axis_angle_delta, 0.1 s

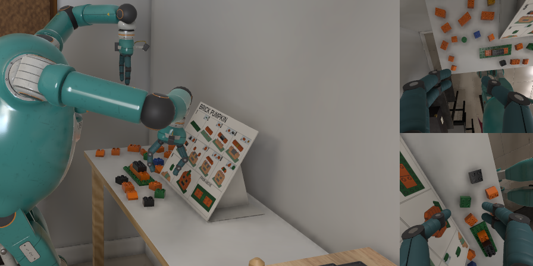R 412 -76 99, -18 5 -98, -96 19 19, 56, tips 0 -37 146, 12 36 147, -12 36 147. L 334 310 320, 0 1 -100, 0 -100 -1, 55, tips 0 37 146, 12 -36 147, -12 -36 147. Base. Camera 95 -1754 681, 24 94 -26, 97 -24 4

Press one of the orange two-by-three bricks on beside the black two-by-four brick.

right position: -0.1 0.1 0.0; rotation: -0.96 -0.20 0.21 0.1; thumb: 0.0 0.0 0.0; index: 0.0 0.0 0.0; middle: 0.0 0.0 0.1
left position: -0.2 0.2 0.0; rotation: -0.51 -0.85 0.12 0.2; gripper: 5.6; thumb: 0.0 0.0 0.0; index: 0.0 0.0 0.0; middle: 0.0 0.0 0.0
base: 0.3 -0.7 -2.3
